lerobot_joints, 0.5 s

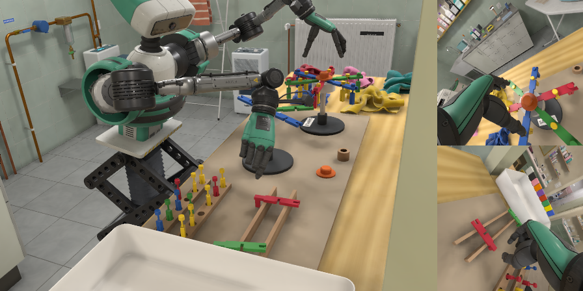R joints 126 42 -113 94 80 -110 110, 532 -284 120, -21 -7 -97, 33 -94 -1, 12, tips 15 28 125, 15 66 125, 7 43 74, -10 41 66, -21 39 59. L joints 118 59 -76 100 75 -92 48, 562 274 266, 0 -1 -100, -98 -18 0, 96, tips 15 12 123, 21 -106 124, 4 -106 125, -13 -107 122, -28 -104 102. Torso joints 192. Base. Camera 851 -1135 640, -40 80 -44, 91 42 -7
{"right_j1.pos": 126.0, "right_j2.pos": 42.1, "right_j3.pos": -113.3, "right_j4.pos": 94.0, "right_j5.pos": 79.9, "right_j6.pos": -109.9, "right_j7.pos": 110.0, "right_grip.pos": 12, "right_thumb_x.pos": 14.9, "right_thumb_y.pos": 27.8, "right_thumb_z.pos": 124.8, "right_index_x.pos": 14.9, "right_index_y.pos": 65.5, "right_index_z.pos": 125.4, "right_middle_x.pos": 6.5, "right_middle_y.pos": 43.3, "right_middle_z.pos": 73.9, "right_ring_x.pos": -10.0, "right_ring_y.pos": 40.7, "right_ring_z.pos": 66.2, "right_little_x.pos": -21.1, "right_little_y.pos": 39.3, "right_little_z.pos": 59.3, "left_j1.pos": 117.6, "left_j2.pos": 59.3, "left_j3.pos": -76.2, "left_j4.pos": 99.8, "left_j5.pos": 74.9, "left_j6.pos": -91.9, "left_j7.pos": 47.9, "left_grip.pos": 100, "left_thumb_x.pos": 15.1, "left_thumb_y.pos": 12.0, "left_thumb_z.pos": 123.1, "left_index_x.pos": 21.1, "left_index_y.pos": -105.7, "left_index_z.pos": 124.2, "left_middle_x.pos": 4.0, "left_middle_y.pos": -106.2, "left_middle_z.pos": 125.3, "left_ring_x.pos": -12.5, "left_ring_y.pos": -106.9, "left_ring_z.pos": 121.5, "left_little_x.pos": -28.1, "left_little_y.pos": -104.4, "left_little_z.pos": 102.2, "t1.pos": 191.9, "forward.pos": 0.0, "left.pos": 0.0, "turn_left.pos": 0.0}

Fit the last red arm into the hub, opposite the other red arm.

{"right_j1.pos": 121.1, "right_j2.pos": 35.7, "right_j3.pos": -117.6, "right_j4.pos": 82.7, "right_j5.pos": 87.3, "right_j6.pos": -111.7, "right_j7.pos": 122.9, "right_grip.pos": 12, "right_thumb_x.pos": 15.1, "right_thumb_y.pos": 27.9, "right_thumb_z.pos": 124.8, "right_index_x.pos": 14.6, "right_index_y.pos": 65.2, "right_index_z.pos": 125.1, "right_middle_x.pos": 6.4, "right_middle_y.pos": 43.5, "right_middle_z.pos": 73.3, "right_ring_x.pos": -10.0, "right_ring_y.pos": 40.6, "right_ring_z.pos": 66.2, "right_little_x.pos": -20.8, "right_little_y.pos": 39.3, "right_little_z.pos": 59.4, "left_j1.pos": 117.2, "left_j2.pos": 59.4, "left_j3.pos": -76.4, "left_j4.pos": 99.9, "left_j5.pos": 74.8, "left_j6.pos": -91.6, "left_j7.pos": 48.0, "left_grip.pos": 100, "left_thumb_x.pos": 15.1, "left_thumb_y.pos": 12.0, "left_thumb_z.pos": 123.1, "left_index_x.pos": 21.1, "left_index_y.pos": -105.7, "left_index_z.pos": 124.2, "left_middle_x.pos": 4.0, "left_middle_y.pos": -106.2, "left_middle_z.pos": 125.3, "left_ring_x.pos": -12.5, "left_ring_y.pos": -106.9, "left_ring_z.pos": 121.5, "left_little_x.pos": -28.1, "left_little_y.pos": -104.4, "left_little_z.pos": 102.2, "t1.pos": 194.0, "forward.pos": 0.0, "left.pos": 0.0, "turn_left.pos": 0.0}
